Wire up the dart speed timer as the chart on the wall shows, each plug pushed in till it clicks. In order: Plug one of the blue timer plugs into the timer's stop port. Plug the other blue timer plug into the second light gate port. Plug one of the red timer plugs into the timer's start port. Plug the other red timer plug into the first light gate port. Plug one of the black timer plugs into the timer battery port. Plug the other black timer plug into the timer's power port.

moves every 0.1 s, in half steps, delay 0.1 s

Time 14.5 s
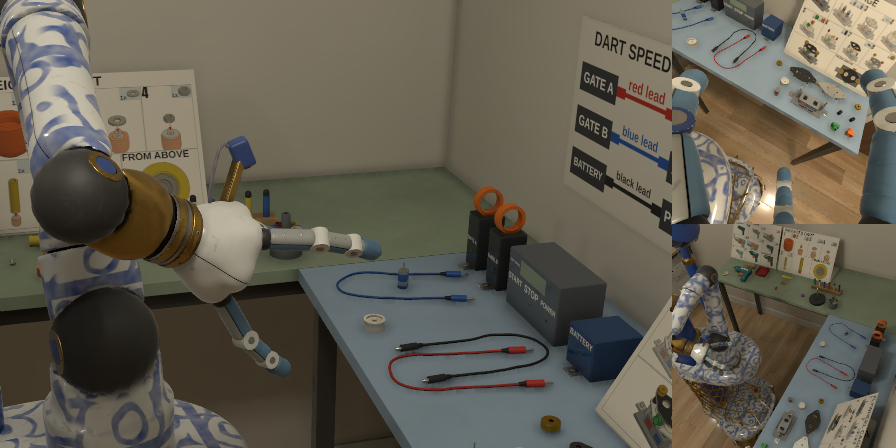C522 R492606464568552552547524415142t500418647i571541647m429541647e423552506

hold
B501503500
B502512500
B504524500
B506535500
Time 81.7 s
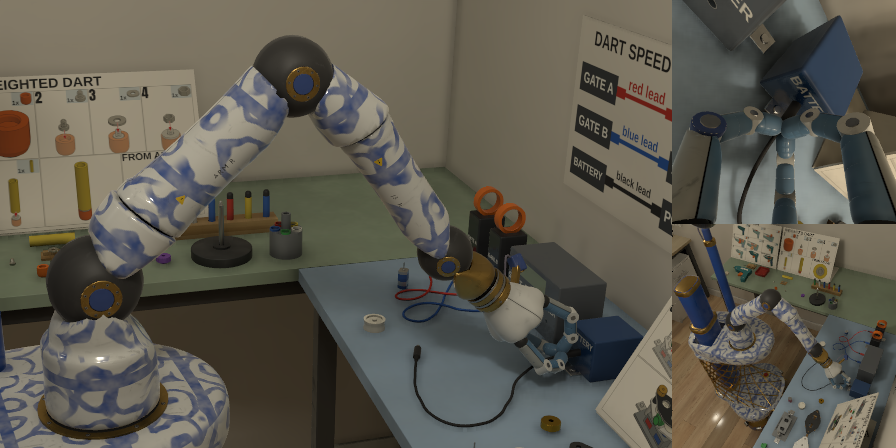C522 R583678562573568513547466419001t500490633i505503630m493506634e487573539

R497496500t500490500i511507502m491503498
R492492499t500490501i511507502m490504499
R480484498m492504501
R467478493501496502500t500498500i503502501
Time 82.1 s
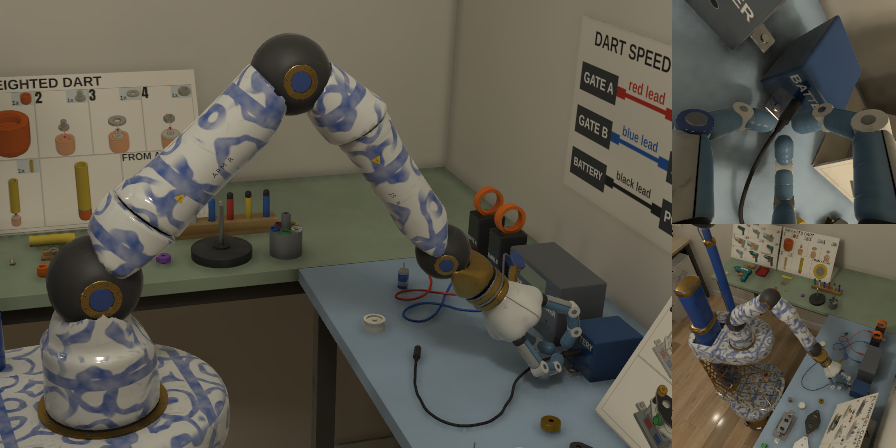C522 R581677562573567513547466419022t500480633i516509632m484509632e485572539

R445472492499476506500m499501501
R427470491496452511500
R421476493494438512500
R423486499491434512500
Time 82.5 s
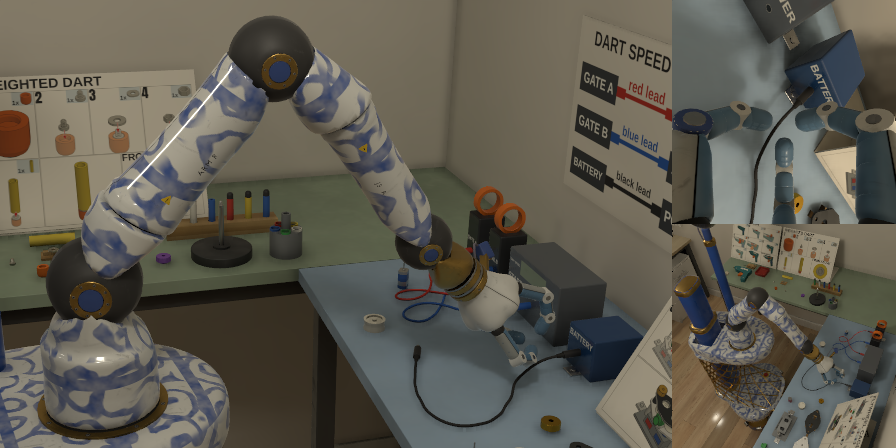C522 R567672561563572530569467435024t500480633i517510633m483510633e480564519

R428494503491434512500
R431496503491434512500
R431500503492432509500
R431504506491432507500
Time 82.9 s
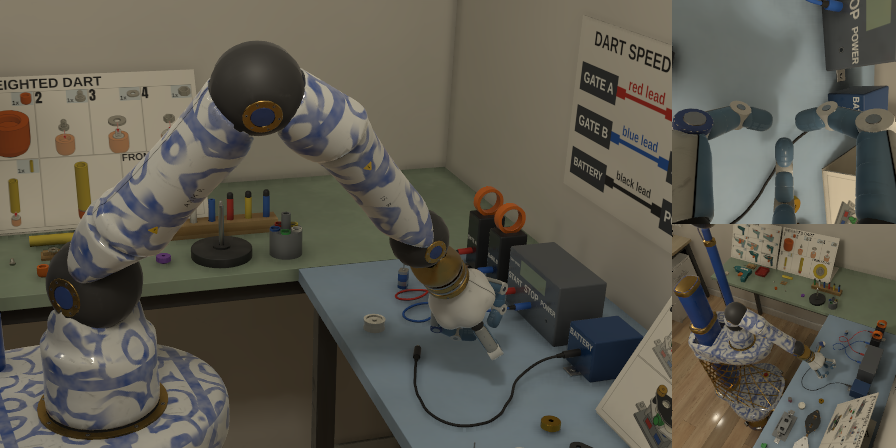C522 R551671563539578548592469476024t500480633i517510633m483510633e480569491

R428512508491432507500
R425518511489436506500
R433522512492446503500
R445526515494460502500
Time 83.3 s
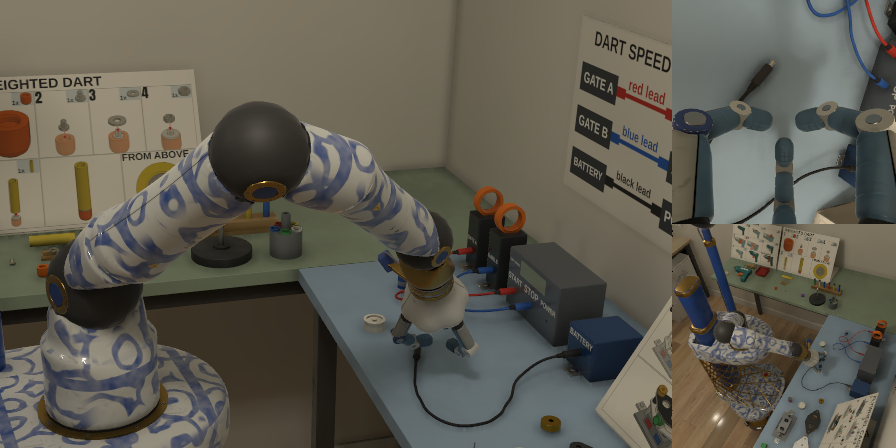C522 R536674565515583554594471519024t500480633i517510633m483510633e482579478

R467526513497478502500
R484520512
R495512506
hold
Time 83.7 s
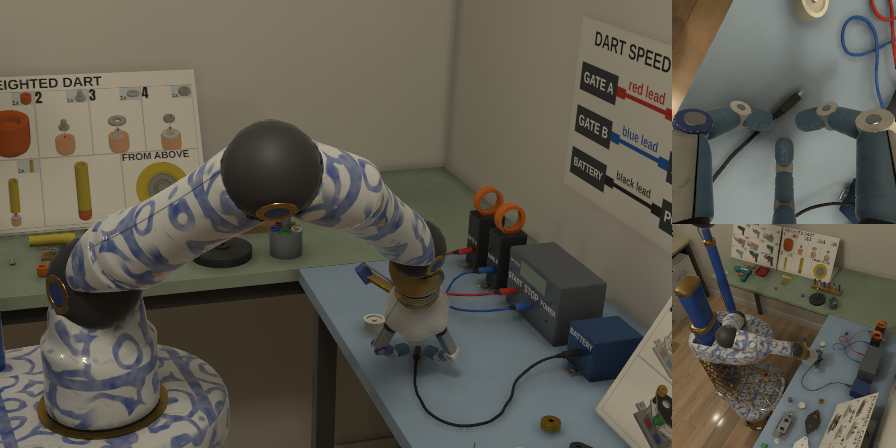C522 R531678567509584554592472528024t500480633i517510633m483510633e485582478

R500500500
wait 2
R501504504
R503508510500498500500
R506520518500496500500
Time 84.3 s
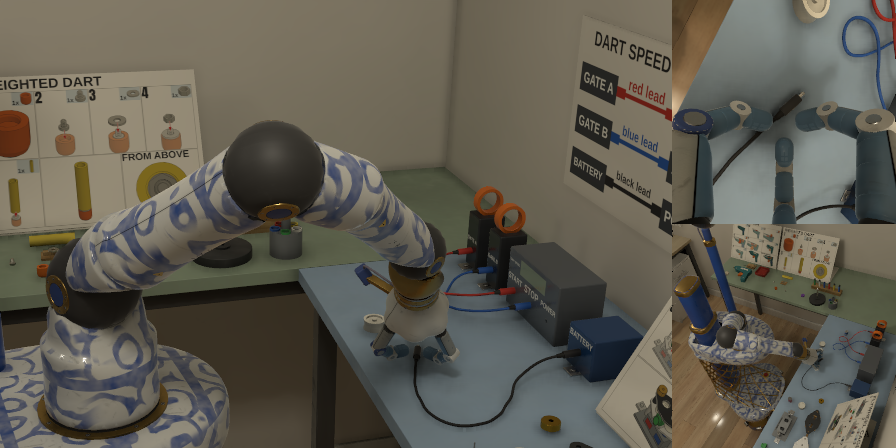C522 R531679568508584554592473528024t500480633i517510633m483510633e486583479

R507528522500496500500
R504524518
R501514507
R501508502
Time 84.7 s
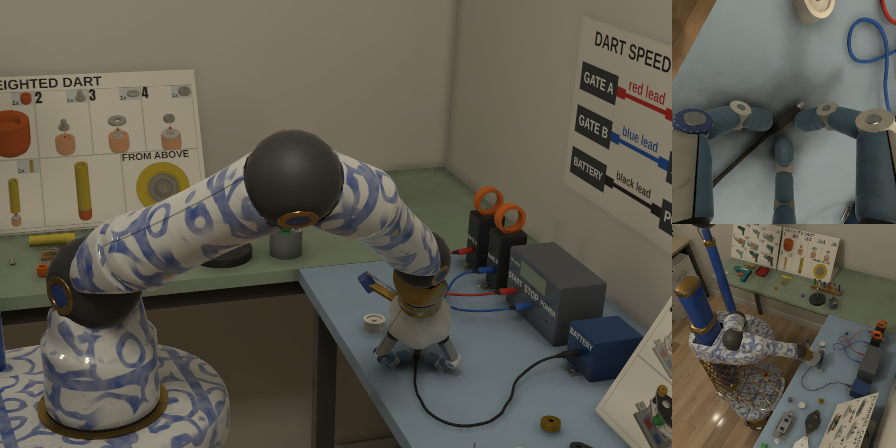C522 R532683571507584554591473531024t500480632i517510633m483510633e490585482

R503510500500500500500m500499500
Rt500505501i496497500m504497500
hold
Rt500505500i495497500m504497500
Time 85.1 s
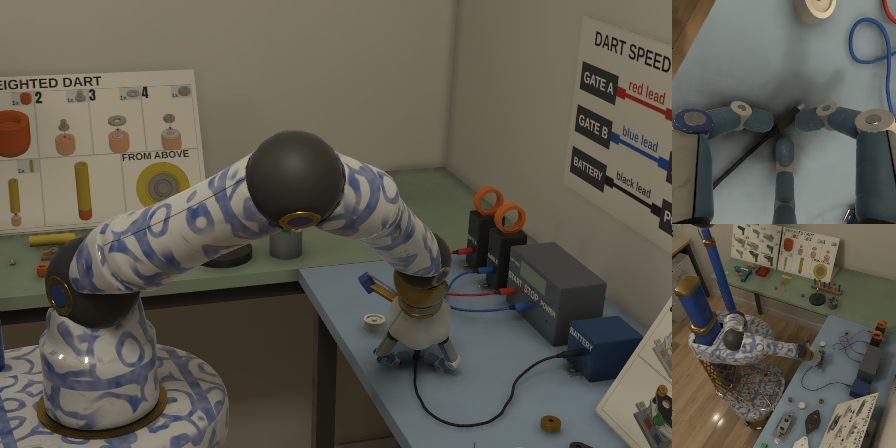C522 R532684571506584554592474531019t500483632i516509633m485510633e490586482

R501508502t500504500i495497500m504497500
Rt500504500i495497500m504497500
Rt500504500i499500499m504496500
Rt500499500m504497500
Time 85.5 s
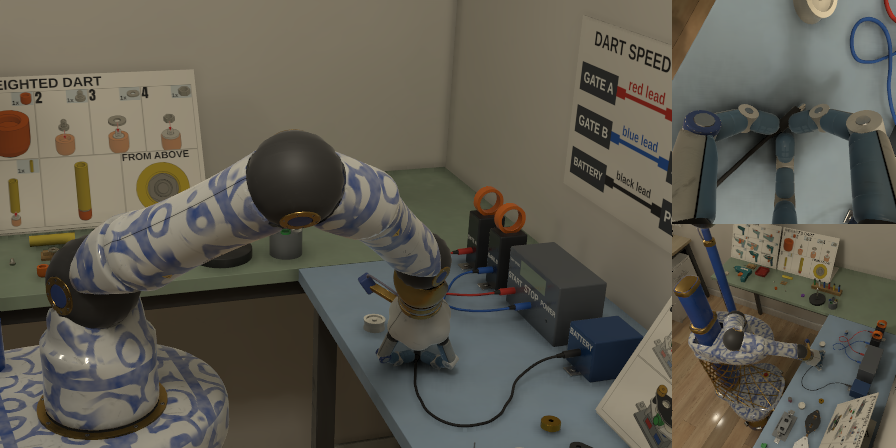C522 R532684571506584554591474531010t500487633i512507633m490507633e490586482

Rt500500499i498499499m500499499
Rt500503498i495497497m504497496
hold
R503502500
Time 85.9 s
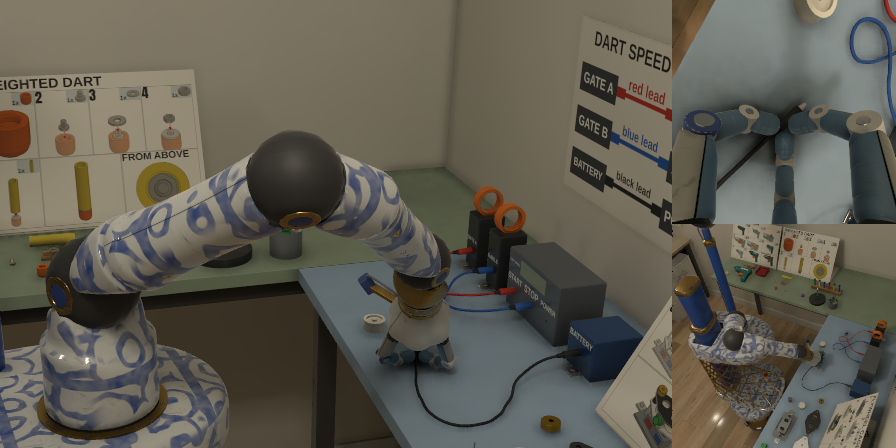C522 R532684571506584554591473531008t500487632i511506632m491506632e490586482

R503494500i497498500
R501484502i499499500m504496496
R497474500t500504498i499499501m504496497
R499468498i498499499m505495496
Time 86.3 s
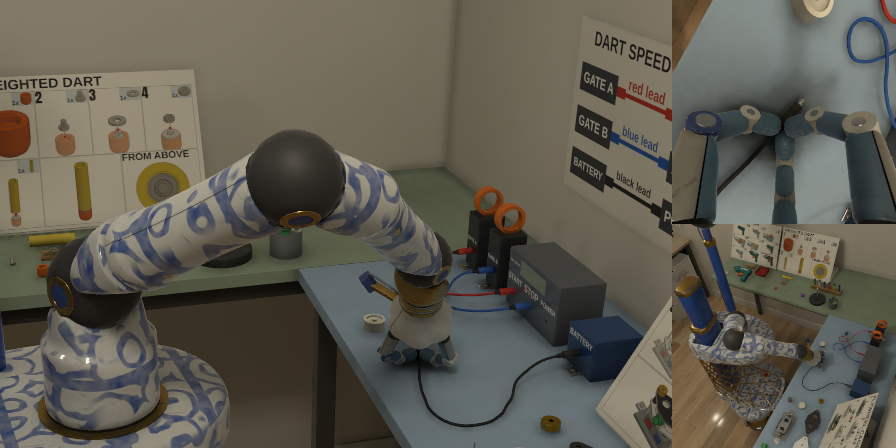C522 R532682571507584554591473531005t500488632i508505631m492506632e489584482

R500466500t500505497
R501470502i497498498m506494495e491494492
Rt500506496m506494494
Ri498499499
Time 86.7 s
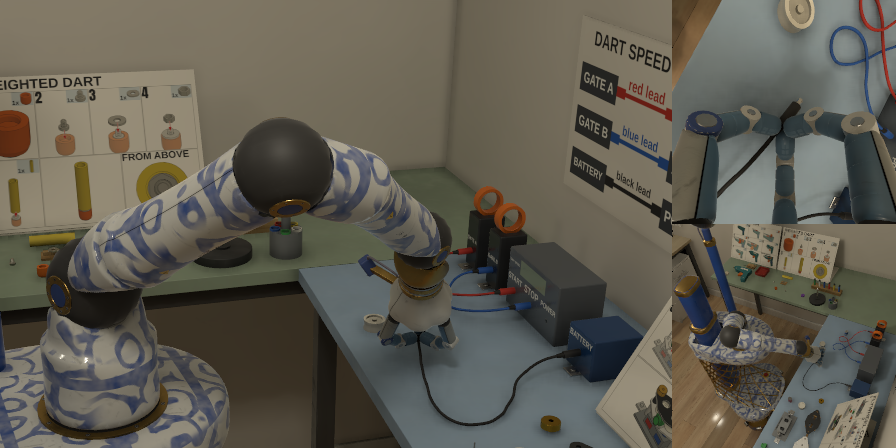C522 R532676571507584554591473531004t500488632i507504631m492506632e487582480

Rm506493494
hold
R509498505502506499500
R524496517504520499500i495498497m507495495
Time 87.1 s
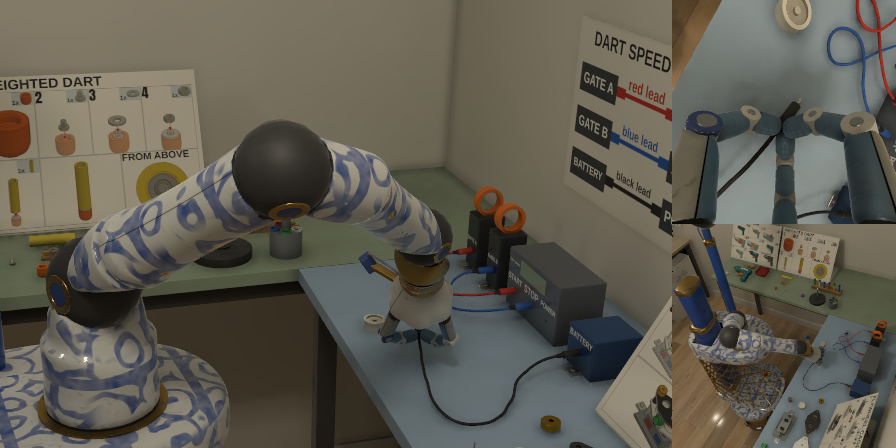C522 R532676571507584554591473530004t500488632i507504630m492506632e487582481

R541496524507538499500
R555498525510554497500t500506497i495498497m507495495
R560498522512562493500t500507496i495497496m508494493
R559500520512566493500i494496495m510493492
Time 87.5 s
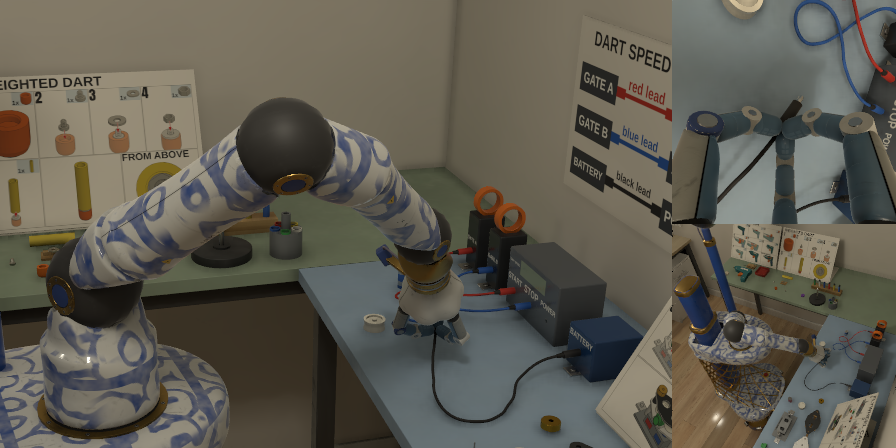C522 R542676576524581554596471501002t500489632i506503630m492506632e486574494

R558500516511566491500t500508495i493496495
R558500516511566489500
R559498517509568485500
R560498519506568485500
